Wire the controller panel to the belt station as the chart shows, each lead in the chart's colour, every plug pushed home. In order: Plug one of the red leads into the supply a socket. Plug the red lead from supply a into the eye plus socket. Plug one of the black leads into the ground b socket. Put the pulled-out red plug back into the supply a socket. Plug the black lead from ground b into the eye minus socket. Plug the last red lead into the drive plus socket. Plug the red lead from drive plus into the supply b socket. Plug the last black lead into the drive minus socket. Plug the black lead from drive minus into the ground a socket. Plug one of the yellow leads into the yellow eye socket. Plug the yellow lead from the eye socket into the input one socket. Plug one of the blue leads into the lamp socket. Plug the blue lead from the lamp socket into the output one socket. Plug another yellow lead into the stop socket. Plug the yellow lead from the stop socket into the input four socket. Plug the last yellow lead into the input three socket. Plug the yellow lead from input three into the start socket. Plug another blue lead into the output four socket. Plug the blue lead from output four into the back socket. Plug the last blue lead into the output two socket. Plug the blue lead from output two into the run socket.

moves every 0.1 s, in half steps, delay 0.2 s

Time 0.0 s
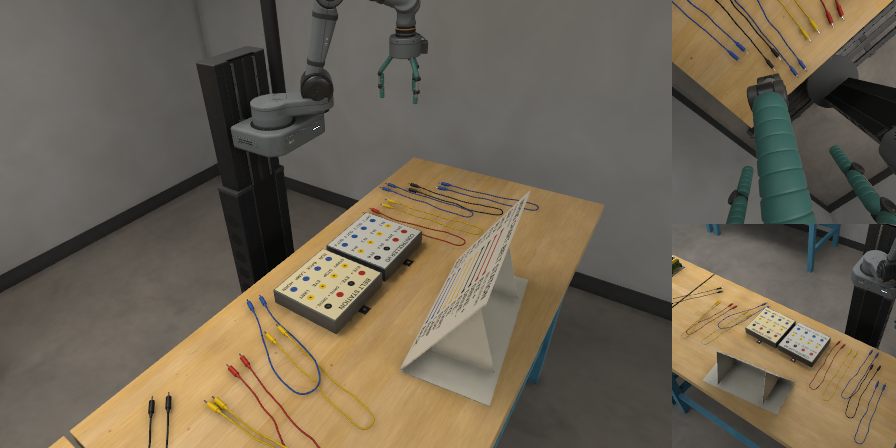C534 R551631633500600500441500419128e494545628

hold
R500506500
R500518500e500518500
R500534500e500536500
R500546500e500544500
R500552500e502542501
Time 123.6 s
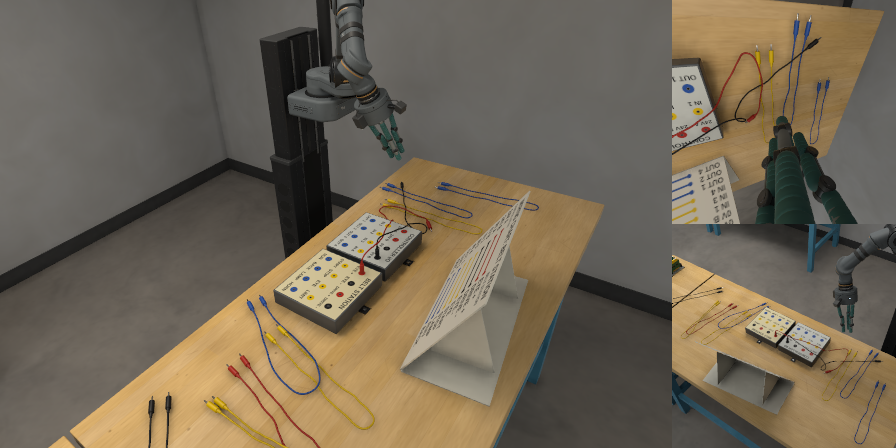C534 R540652572540591510490494599024e507549612

hold
hold
R504498505500498500500
R502500501
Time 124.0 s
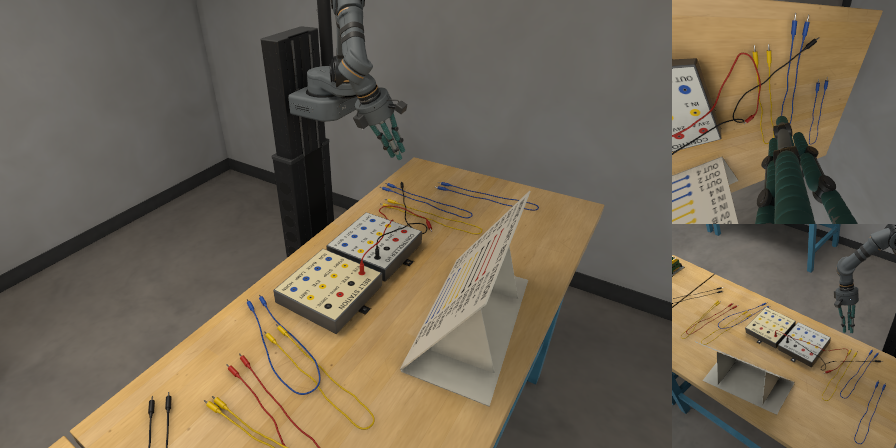C534 R539652571541591510490493599024e507549611

hold
hold
hold
hold
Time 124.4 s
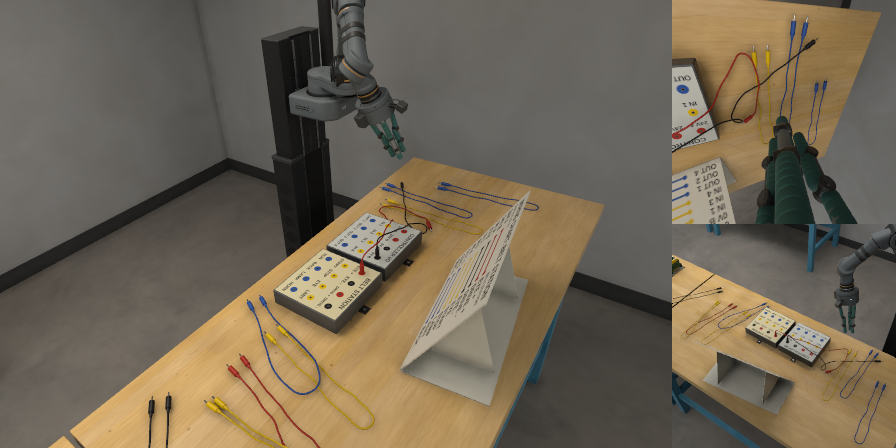C534 R540652572540591511490493599024e507549611

R514500490
R529502478497502501500
R544514469496502499500
R551530466494502498500
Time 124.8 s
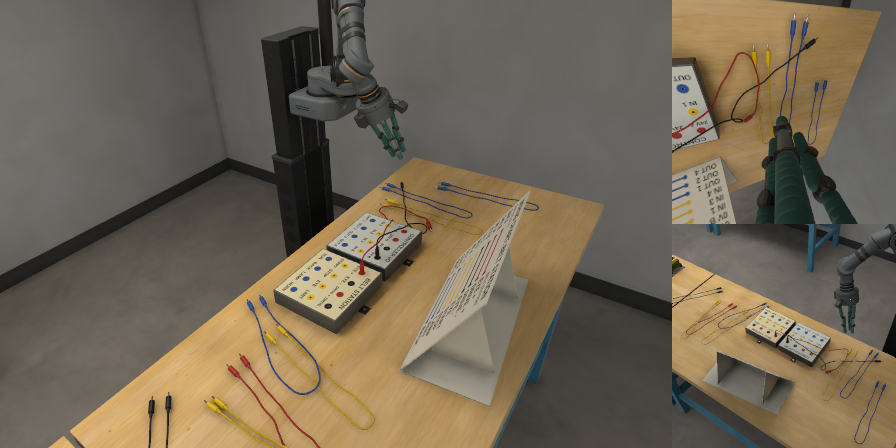C534 R541652571541591510490493599024e507550610

R543556471493504500500
R529580478491504499500
R519596486489504498500
R511602490491506499500
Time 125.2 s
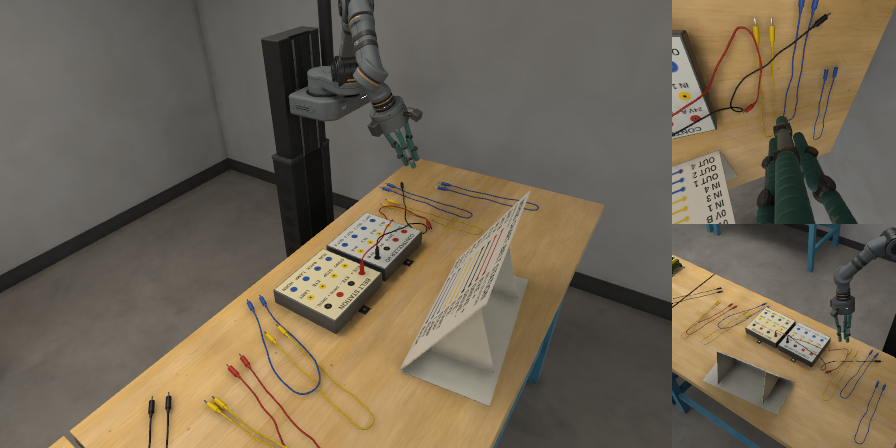C534 R551661564541591506492497600024e514557602

R510600492491506499500
R510592492491504499500
R506572494
R503546495494502501500
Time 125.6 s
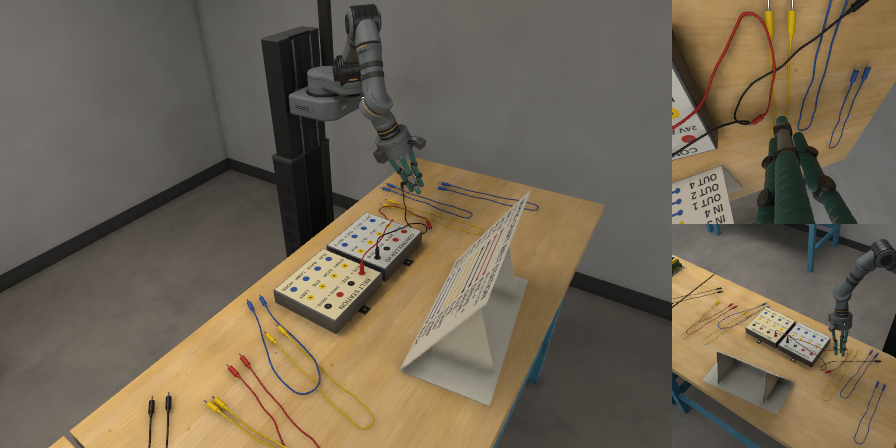C534 R554683562542591500495503600024e518569593

R499522497
hold
hold
hold
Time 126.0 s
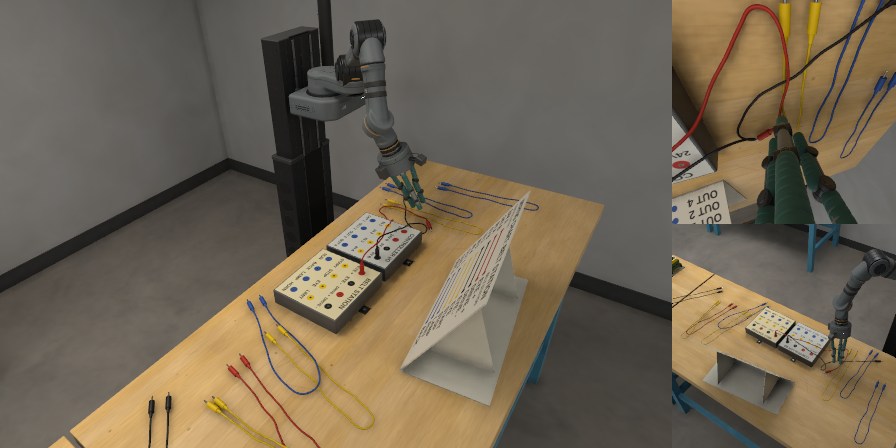C534 R555692561542591497495506600024e519573591

R505506492497502501500
R510514480494504501500
R516520472491504499500
R518520464488506500500
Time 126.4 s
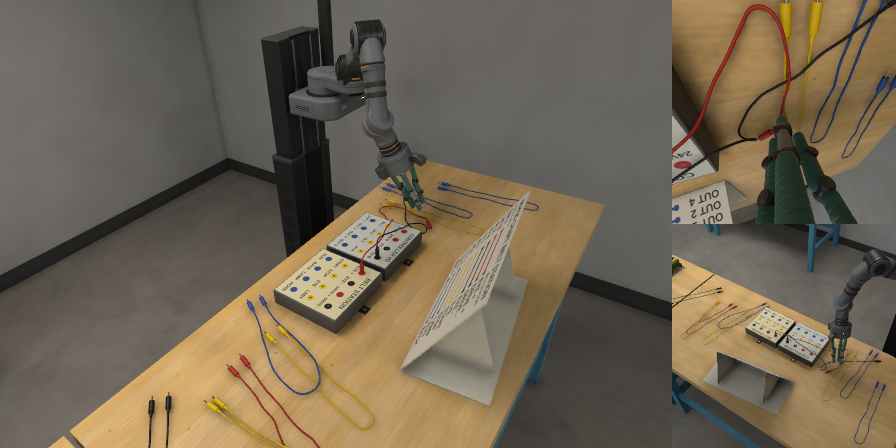C534 R556692559541591495497507600024e521574591

R515518469490506501500
R511514476493504500500
R504508486
hold
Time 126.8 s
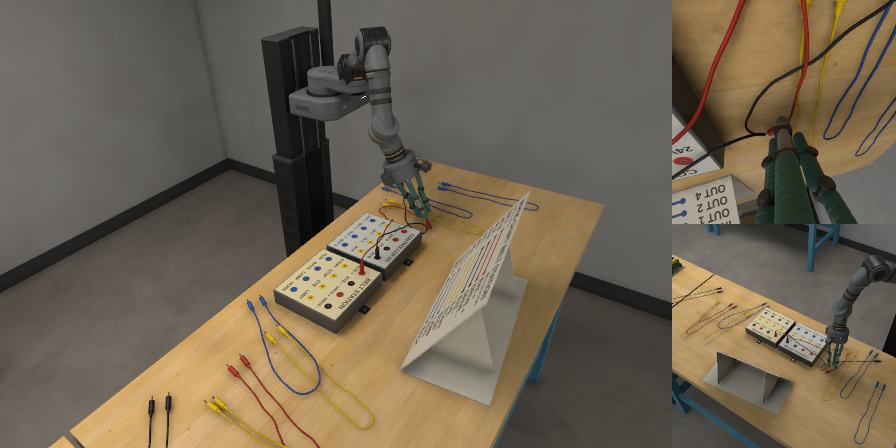C534 R559697553541590488500514599024e524579590

R501500498498502499500
hold
hold
R502504497497498501500
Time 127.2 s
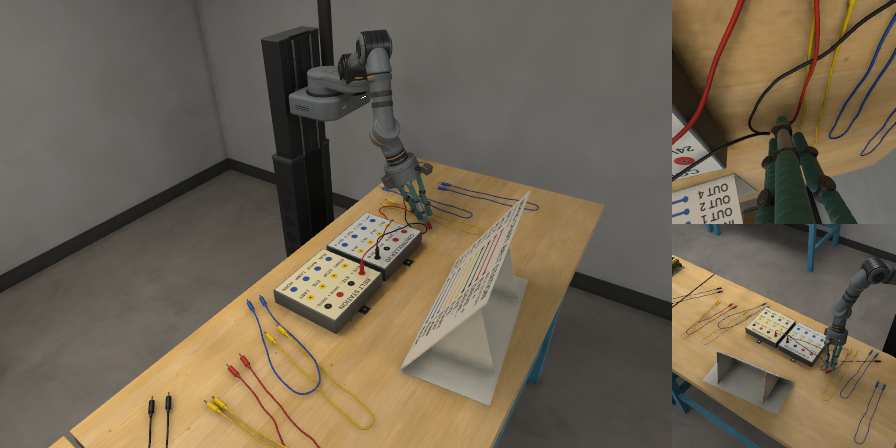C534 R560697552541590486501515599024e524580590

R504510493
R507516490498498499500
R508518488498498499500
R507516493
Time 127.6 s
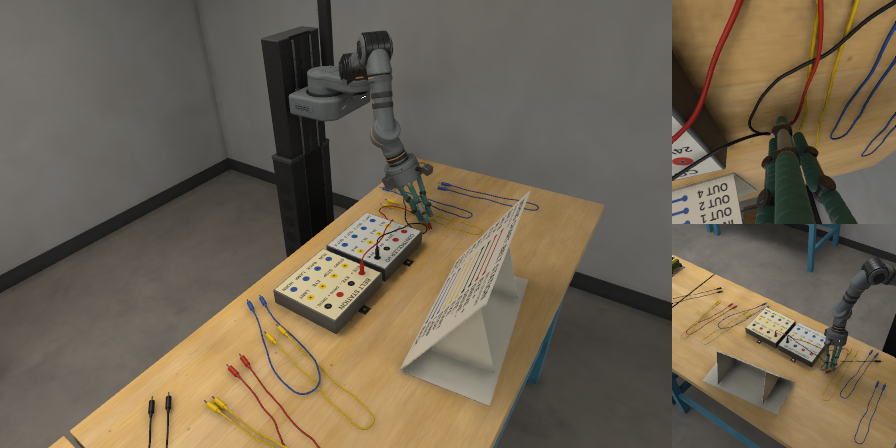C534 R560699551541590485500516599024e524581590

R506512499
hold
hold
hold
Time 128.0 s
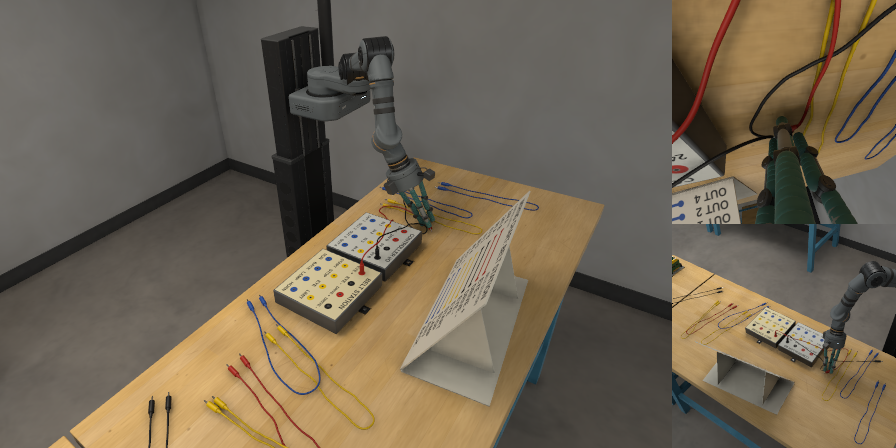C534 R561702550542590485500517599024e525584589

R504506501500500500476
hold
hold
hold
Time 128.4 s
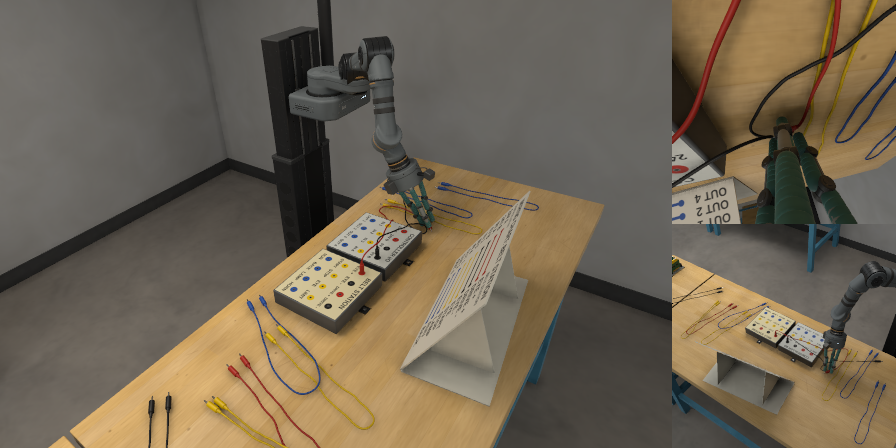C534 R561702550541590484500517598022e525584589

hold
hold
hold
hold
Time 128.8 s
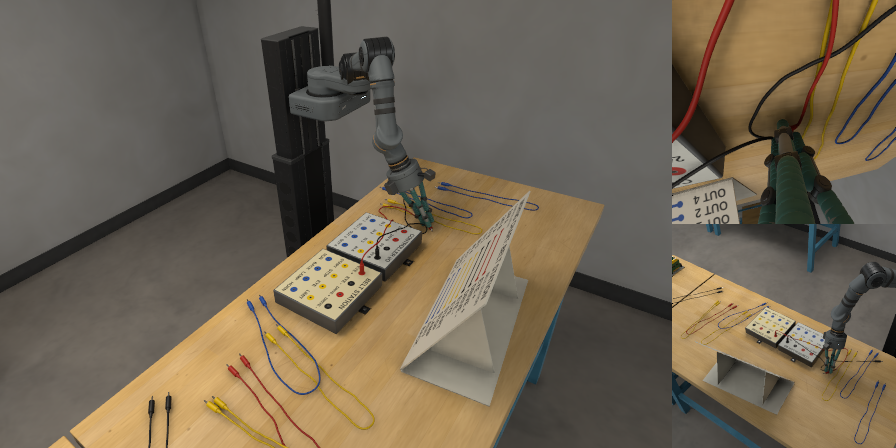C534 R562702550542590484500517598015e525584589

hold
hold
R501496498501504498500
R501492498503512495500
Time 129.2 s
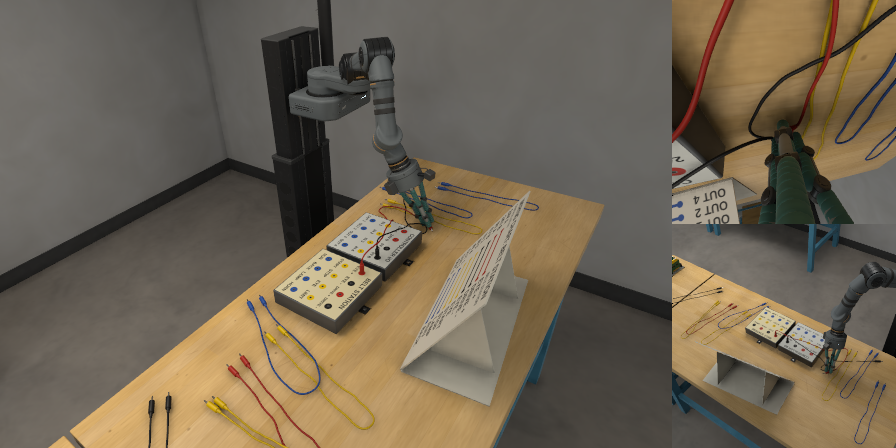C534 R562702550542590484500517598014e525584589

R498484499507522490500
R496478502508528488500
R496476502509532487500
R497476501510532485500
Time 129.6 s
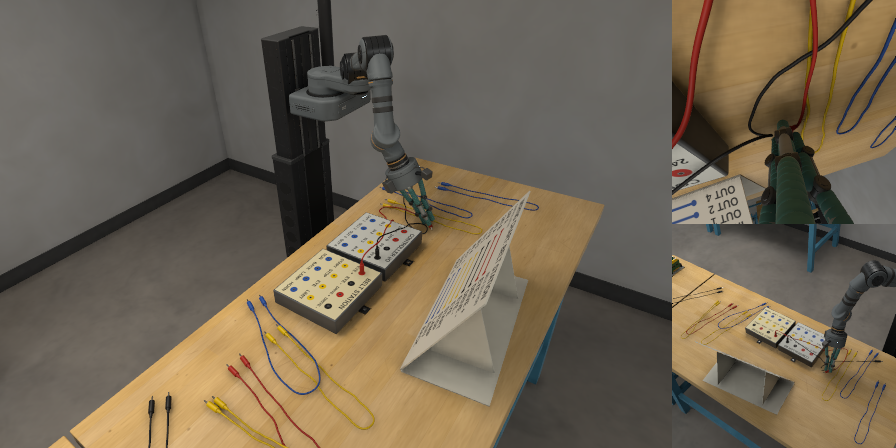C534 R561700549544588482512514598014e524583590

R496474499511532483500
R491470496511532483500
R486466493511532483500
R482466491511530483500
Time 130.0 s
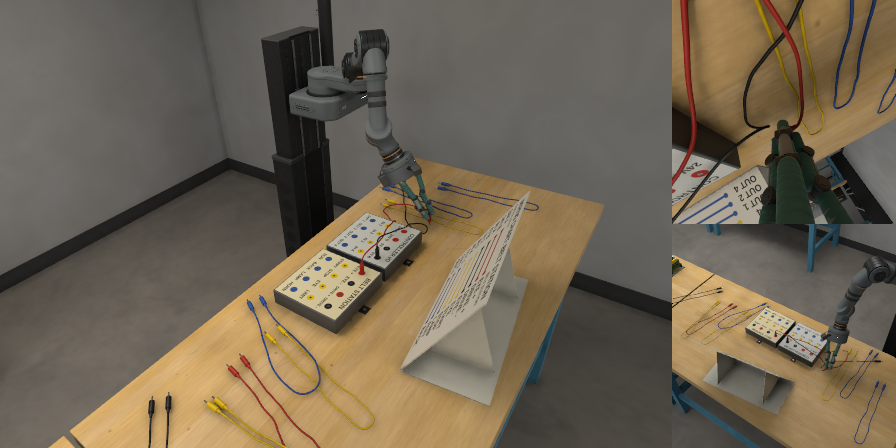C534 R560694550549584477538504593014e522579593

R480464490511530483500
R479464489514530483500
R479464489515528481500
R482462488513528480500
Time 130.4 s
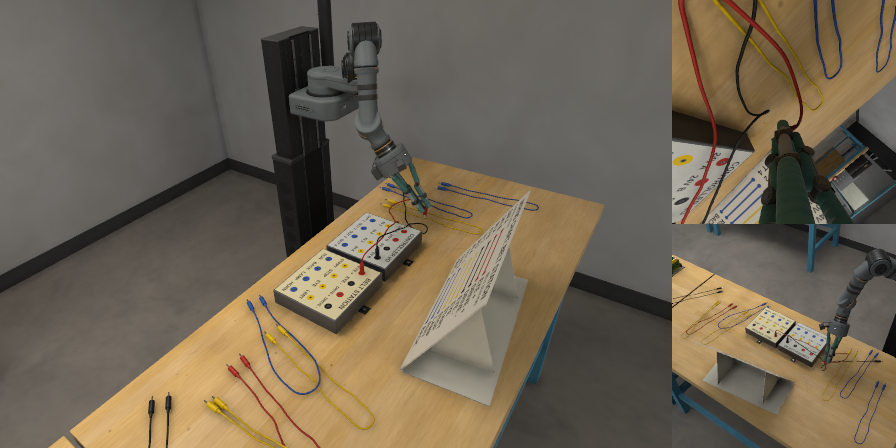C534 R556685547553579471560488579014e515573595

R482462488513528480500
R480464490513528480500
R482464488513528480500
R482464488513526480500
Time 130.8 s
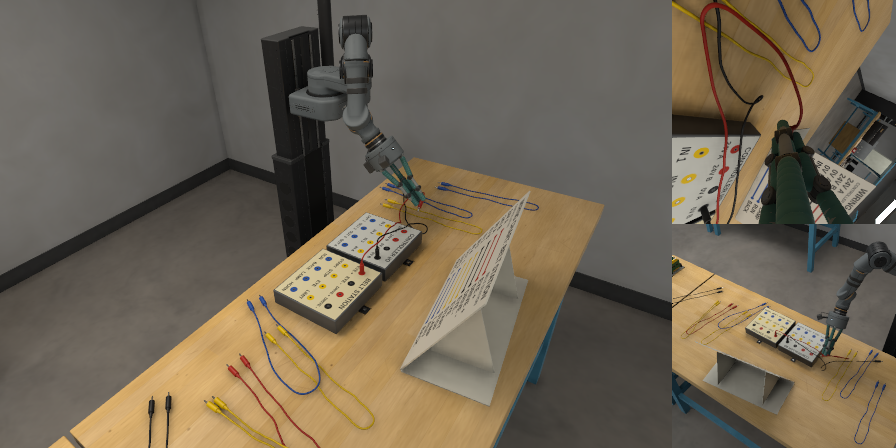C534 R552678545558575467572473564013e511570595

R482462488514526478500
R480464490516526479500
R478472486516524479500
R473482483515524477500
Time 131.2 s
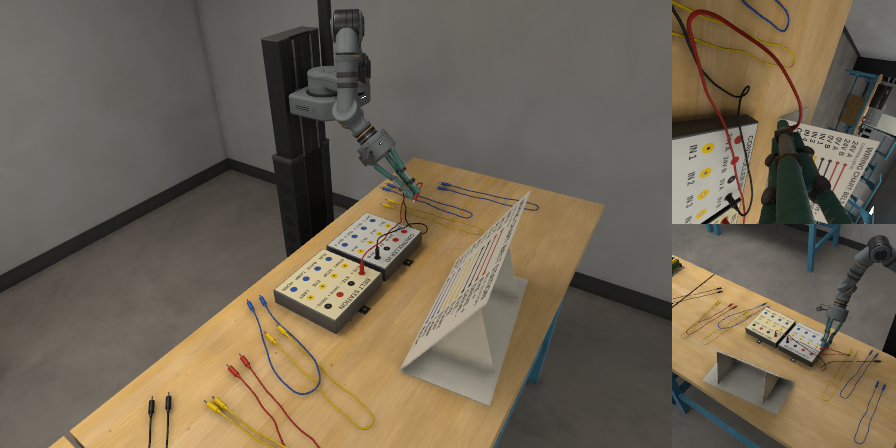C534 R548669542561569462578456544013e505566596

R466492478515526477500
R465500477515524477500
R465506477515524477500
R466512475515524477500
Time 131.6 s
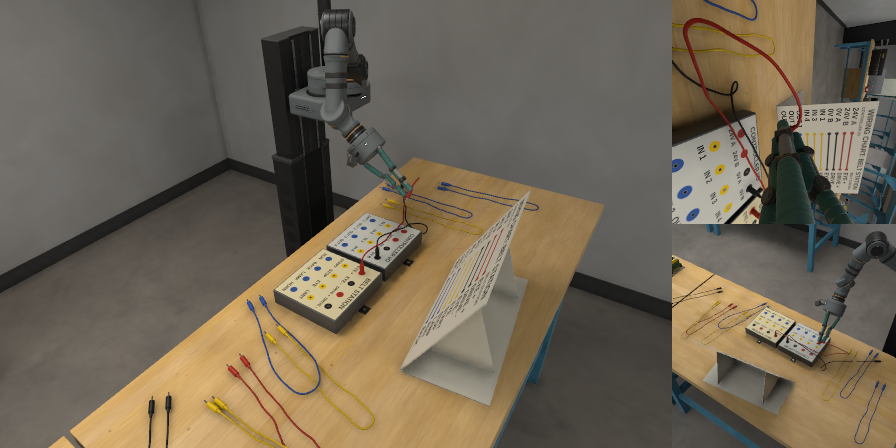C534 R541666538565562457574436521013e497567594

R473518480516522475500
R480524487518522476500
R488532492518522476500
R497536498516522475500
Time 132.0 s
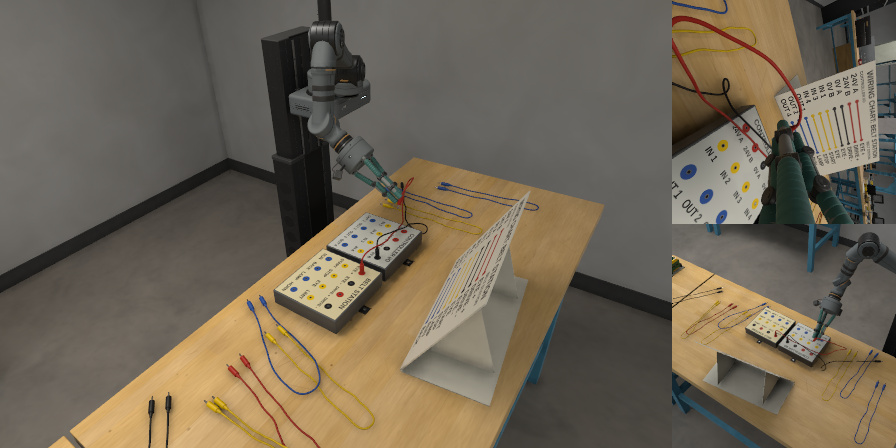C534 R535670534569556453563422499013e489573588

R503538499516520475500
R504538501518518476500
R509538497516516479500
R513534492510512485500
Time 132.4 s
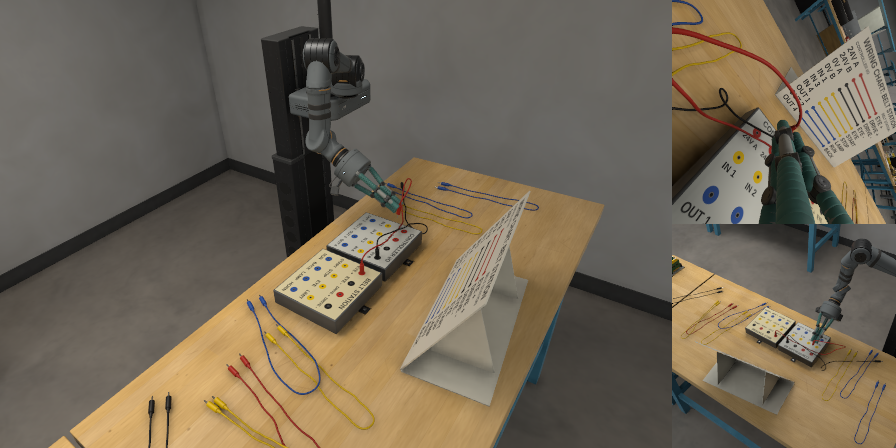C534 R535678533571549449545413480013e485585583

R515526491505508492500
R514516493
R509506497
R501502498
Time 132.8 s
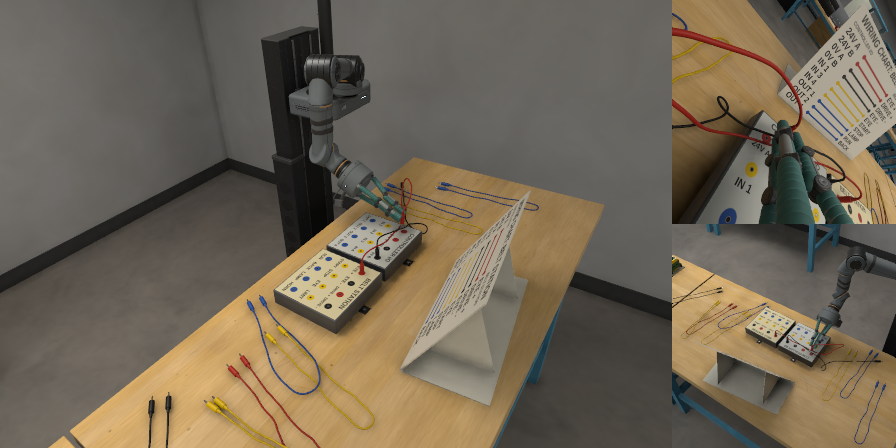C534 R538684531572546447537411473013e487592580

hold
hold
R500504500501500498500
R499510497504500498500
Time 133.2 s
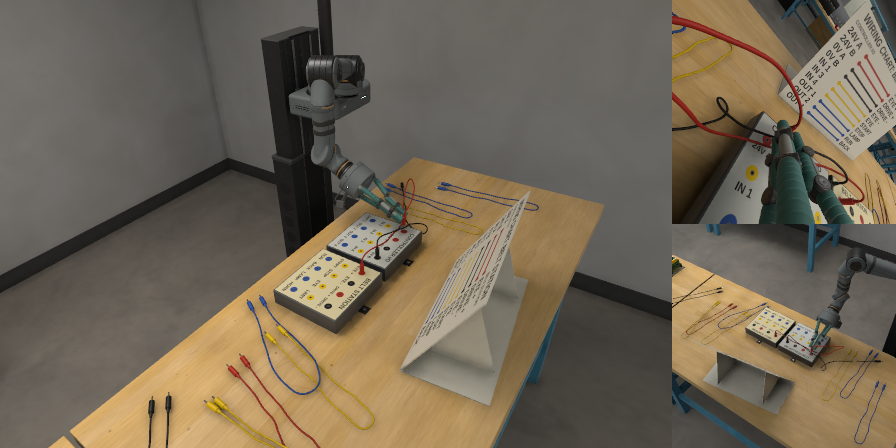C534 R538684531571546447537411473013e488592580

R499510497
R498508499
R502508501
R502510501
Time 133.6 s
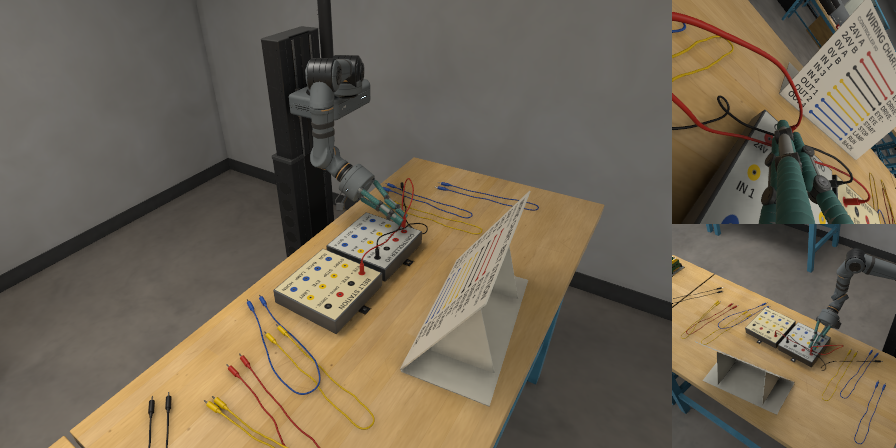C534 R538686531572546448536411471013e487594580

R500510500
R500512500
hold
hold
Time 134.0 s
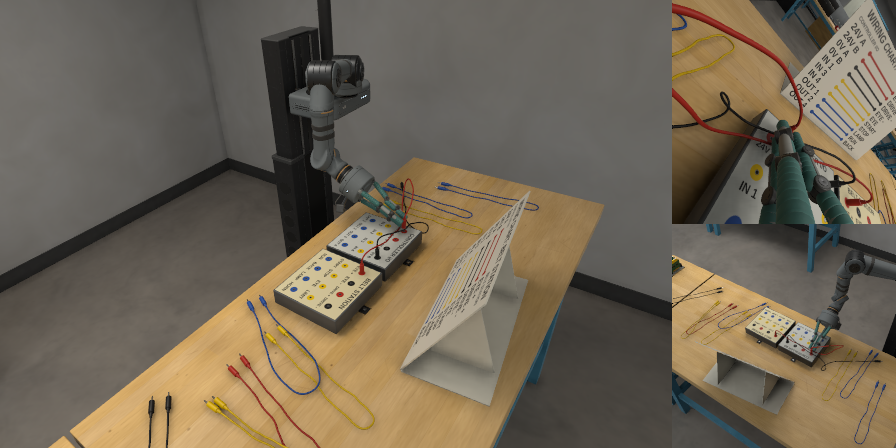C534 R538687531572545448536411473013e487596579

hold
R500506500
R500498500
R500490500
R500484500
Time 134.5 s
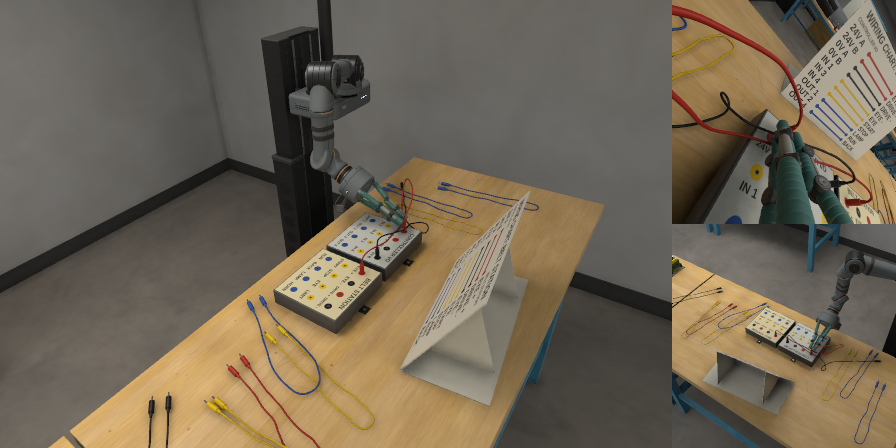C534 R538687531572545448536411472013e487596579

R500488500
hold
hold
hold
